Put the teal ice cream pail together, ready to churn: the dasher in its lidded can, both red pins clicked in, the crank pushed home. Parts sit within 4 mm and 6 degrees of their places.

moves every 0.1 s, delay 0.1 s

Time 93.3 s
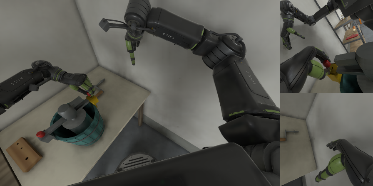C552 R490572363500600500478500598096t515488623i521606624m504606625r487607622l472604602e568546324 L437605332545589490412546507008t514465623i524440625m506444624r490457556l478459551e383568268

L503499498
hold
L502500499
L502501499
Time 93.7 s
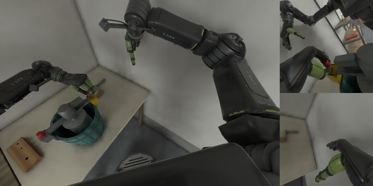C552 R490572363500600500478500598096t515488623i521606624m504606625r487607622l472604602e568546324 L438605331545589490412546507008t514465623i523440625m506444624r490457556l478459551e383568268

L501501499
L501501499
L501502499t502491498i499509497m500502499
Lt502490497i498510497m500503498
L501499499t502489496i498512496m500504498
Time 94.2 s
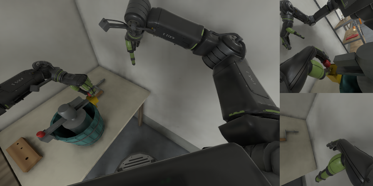C552 R490572363500600500478500598096t515488623i521606624m504606625r487607622l472604602e568546324 L438606332545589490412546507008t514464623i524440625m506444624r490457556l478459551e383568268

hold
hold
Li498511496
hold
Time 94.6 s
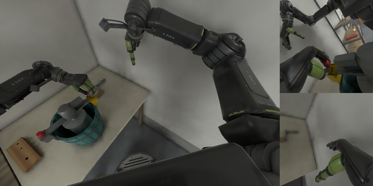C552 R490572363500600500478500598096t515488623i521606624m504606625r487607622l472604602e568546324 L438606332545589490412546507007t514465623i524440625m506445624r490457556l478459551e383568268

hold
Lt502490498i498510497m500502499
Lt501494499i498508498m500501500
L499498499i498508497
Lt501492498i498510497m500502499
L500500499
Lt502493498i499509497
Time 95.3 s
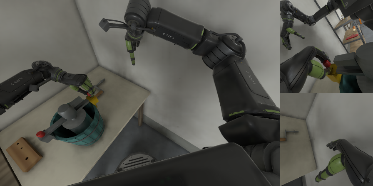C552 R490572363500600500478500598096t515488623i521606624m504606625r487607622l472604602e568546324 L438606332545589490412546507008t514465623i524440625m506444624r490457556l478459551e383568268

L501501499t502493498
L501502499t502491497i498510496
Lt502490497i497511496m499504498
L502503499t502489497
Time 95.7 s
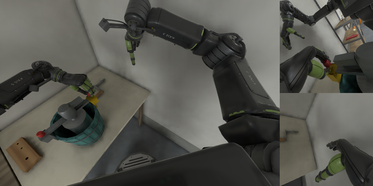C552 R490572364500600500478500598096t515488623i521606624m504606625r487607622l472604602e568546324 L437606332545589490412546507007t514464623i524440625m506444624r490457556l478459551e383568268

L502503499
L501499499i498512496
hold
L502499499
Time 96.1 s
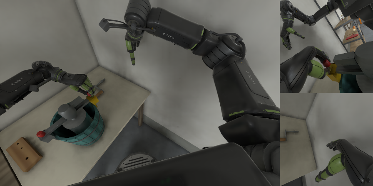C552 R490572364500600500478500598096t515488623i521606624m504606625r487607622l472604602e568546324 L437606332545589490412546507007t514464623i523440625m506445624r490457556l478459551e383568268

hold
hold
hold
Lt502491497i499509497m500502499
Lt501497499i500503499m500501500
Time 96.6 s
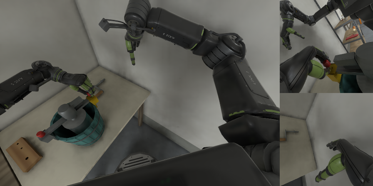C552 R490572363500600500478500598096t515488623i521606624m504606625r487607622l472604602e568546324 L437606332545589490412546507007t513465623i524440625m506445624r490457556l478459551e383568268

Lt500501500i500499500m500499500
Lt500503500i499497500m500497500
Lt500505500i499495500m500495500
Lt501512501i500491500m500487501r500500503l500501502
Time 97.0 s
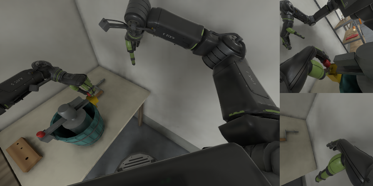C552 R490572363500600500478500598096t515488623i521606624m504606625r487607622l472604602e568546324 L438606332545589490412546507010t513465623i524437626m506443624r490457556l478459551e383568268

Lt501514502r500501504l500502505
Lt502516502i500496500r500502507l500501504
Lt501515502m501498500r500501504
Lt501516502i500501500r500500504l500500502
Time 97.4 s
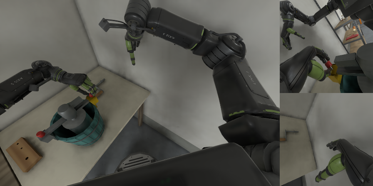C552 R490572364500600500478500598096t515488623i521606624m504606625r487607622l472604602e568546324 L438605332545589490412546508026t515471623i524430626m506431625r490459561l478460555e382568268

L500502498t501516502r500500502
L500502498t501516502r500500502
L499501498t501516502r500500502l501500502
Lt501516502r500500502
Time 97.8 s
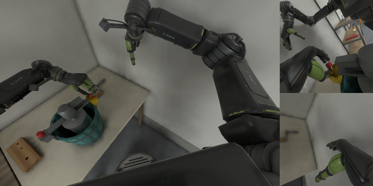C552 R490572364500600500478500598096t515488623i521606624m504606625r487607622l472604602e568546324 L438605332545589490412546508029t516474623i524430626m507431625r490459564l478460557e382567268

hold
Lt500515501r500501501l500500501
Ll500501501
L499502499500500501500t499522500i500493500m500493500
L501499498501499504500t500531498i500486499m500486500
L502496497502497508500t499533497
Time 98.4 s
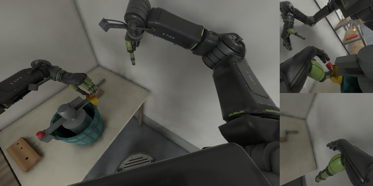C552 R490572364500600500478500598096t515488623i521606624m504606625r487607622l472604602e568546324 L438604332545589490411546508034t516478624i524429626m507430625r490460566l479461559e382567268

L501497496502495512500t499529497i500492500
L502498496502494515500t499504499
L503498497502493517500t499485502
L503500497502493518500t500482502
